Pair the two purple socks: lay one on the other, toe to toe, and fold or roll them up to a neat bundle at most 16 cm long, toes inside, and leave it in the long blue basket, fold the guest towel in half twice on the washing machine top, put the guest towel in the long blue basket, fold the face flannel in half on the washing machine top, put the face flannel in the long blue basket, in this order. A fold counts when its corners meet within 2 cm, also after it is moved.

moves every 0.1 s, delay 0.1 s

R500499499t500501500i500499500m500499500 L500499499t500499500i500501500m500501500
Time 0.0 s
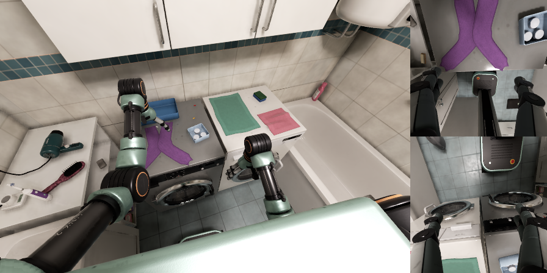C553 R547661320500600500402500478126t500425646i512574647m488574647e566626246 L440632356500600500598500522126t500575645i512426647m488426647e449598281 E488553

R498495501500503504500t500509500i500491500m500491500 L500499499503498499500t500491500i500509500m500509500
R496489505499508510500t500512500i500488500m500488500 L501498500507494497500t500488500i500512500m500512500
R494484508498511513500t500511500i500489500m500489500 L501498500507492497500t500489500i500511500m500511500
R493483509497512513500t500508499i500490499m500490499 L502498501505491497500t500491500i500511500m500511500
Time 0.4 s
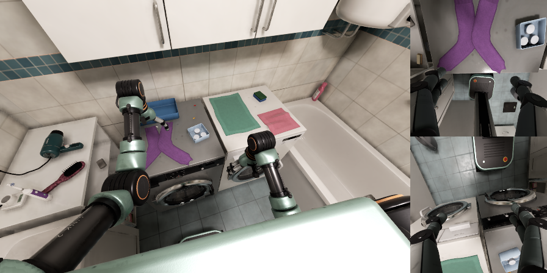C553 R546658322491600499401491486112t500435646i512564647m488564647e571625248 L441631357502600506596496527112t500566646i512436647m488436647e449600280 E488553

R492483510495513512500t500507500i500489500m500489500 L502498502502490498500t500493500i500511500m500511500
R491481510494514512500t500506500i500489500m500489500 L502498503500490499500t500494500i500511500m500511500
R491481511493514511500t500506500i500488500m500488500 L502497503499490499500t500494500i500511500m500511500
R491480511491514510500t500507500i500489500m500489500 L502497502499489500500t500494500i500511500m500511500
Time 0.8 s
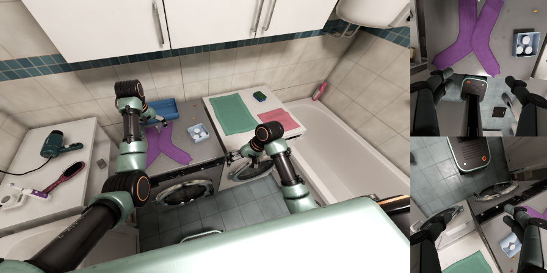C553 R542651326473596495404473507091t500443646i512552647m488552647e582622257 L441631358504600509591493540091t500557646i512448647m488448647e449600279 E488553

R491480511491514509500t500508500i500489500m500489500 L502497502498489500500t500493500i500511500m500511500
R490480510491514508500t500508500i500488500m500488500 L502497502498489500500t500492500i500511500m500511500
R490480511490514508500t500508500i500488500m500488500 L502497502499489499500t500491500i500512500m500512500
R490479511490514508500t500509500i500495500m500495500 L502497502499489499500t500491500i500512500m500512500
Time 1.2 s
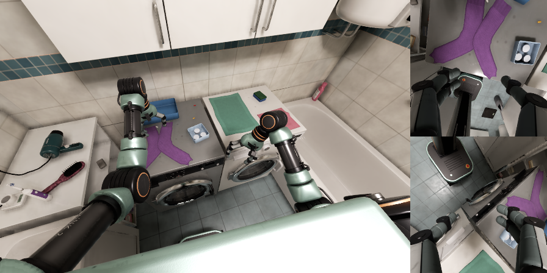C553 R538642331459591489412464531069t500452646i512538647m488538647e586619266 L442630360503600507583494555071t500549646i512461647m488461647e449598281 E488553

R490480511490513508500t500509500i500495500m500495500 L501498503499489500500t500491500i500505500m500505500
R490480511490514508500t500509500 L502498502499489500500t500491500i500506500m500506500
R490480510490514508500t500500499 L502497502499489500500t500489500
R491480510490513507500t500508498i500491498m500491498 L502497502499489500500t500499499i500502499m500502499
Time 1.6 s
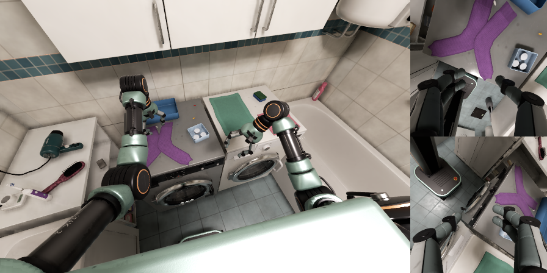C553 R533634336447583486425461553053t500462646i512532647m488532647e587616274 L443630361502600505573495568051t500538646i512469647m488469647e450596282 E488553

R490480511490513508500t500504500i500499500m500499500 L502497502500489499500t500492498i500508498m500508498
R490481510490514508500 L502498502500489499500t500495500i500501500m500501500
R490480510490514508500t500503500i500499500m500499500 L502497503500489500500t500491498i500505499m500505499
R490480510491514508500t500502500i500502500m500502500 L502497503499489500500t500482495i500512497m500512497
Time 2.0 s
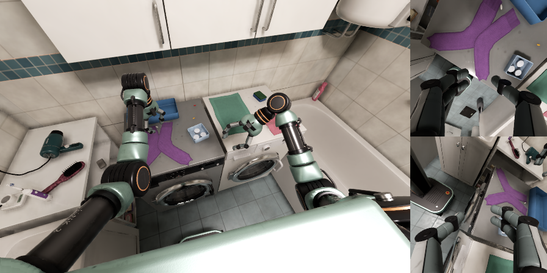C553 R529626341435574485442464573047t500466645i512530647m488530647e588614279 L444629363502600505561495579039t500531645i512474646m488474646e450594284 E488553

R490480510491514508500i500501500m500501500 L502497502499489500500t500499500i500498500m500498500
R490480510490514508500 L501497502500489500500t500504502i500495501m500495501
R490480510491514508500 L502497502500489500500
R489480510491514508500 L501497502500489500500
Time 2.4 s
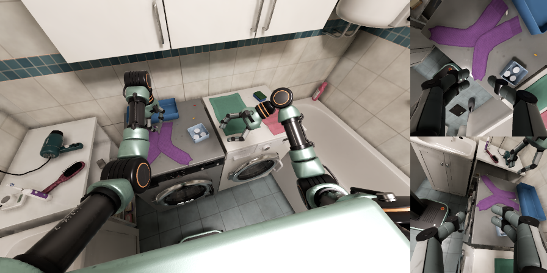C553 R525617346424564490463470588046t500468645i512530647m488530647e589612281 L445628365501600504547496588035t500527645i512475646m488475646e450592285 E488553

R489480509491514508500 L501498502500489500500
R490481509491514508500 L502498502500489500500
R492485507493510506500 L501498501500491499500
R496493502497504503500 L500498499
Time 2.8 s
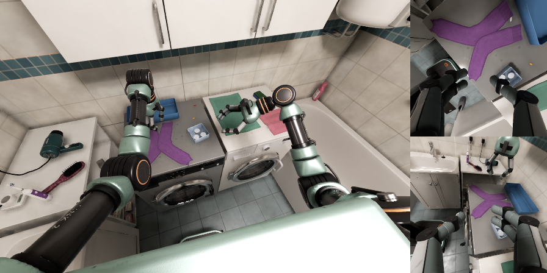C553 R520609351416554498484479597046t500468645i512531647m488530647e590611282 L447627366500600504532496595039t500529646i512472646m488472646e451590287 E488553

hold
hold
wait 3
R499498497 L499498497
hold
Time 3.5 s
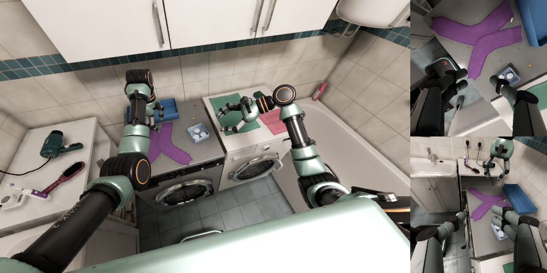C553 R520608351415553499486481597046t500468645i512530647m488530647e589611283 L447627366501600504530496595039t500529646i512472646m488472646e450590287 E488553

hold
hold
E502500
E518504
E545509
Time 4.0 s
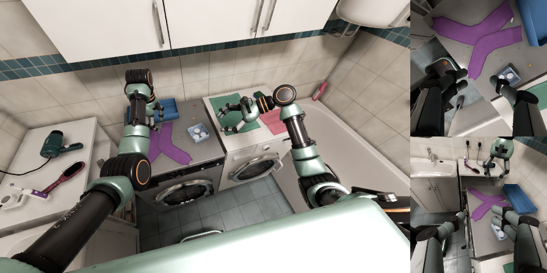C553 R520608351415553499486481597046t500468645i512530647m488530647e590611282 L447627366501600504530496595039t500529646i512472646m488472646e451590287 E488553

E570515
E579516
E562513
hold
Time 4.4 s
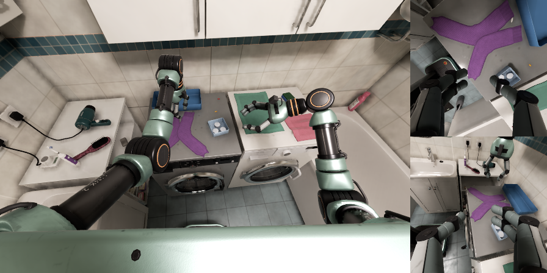C556 R548607345417553518509481598046t500468645i512530647m488530647e600610262 L480626376502600504552496586039t500529646i512472646m488472646e466589298 E501556

hold
hold
hold
hold
